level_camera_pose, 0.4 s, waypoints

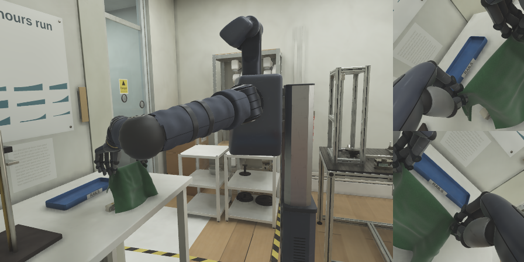R -233 269 1040, -13 99 9, -94 -15 31, 0, tips 19 50 120, 22 60 127, 5 38 120, -12 50 119, -28 49 109. L -322 271 913, -13 99 9, 63 15 -76, 0, tips 20 -44 123, 22 -57 127, 5 -40 122, -12 -45 120, -28 -49 109. Base. Camera 421, -1 14 99, 100 4 0
R442567510487599509406485531000t500500500i500500500m500500500r500500500l500500500 L419568478487599509563515424000t500500500i500500500m500500500r500500500l500500500 B500500500

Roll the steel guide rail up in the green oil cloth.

R433577516490599506406489531000t502527482i497470486m500499500 L410578484490599507563511423000t497483492i497520492m500499501
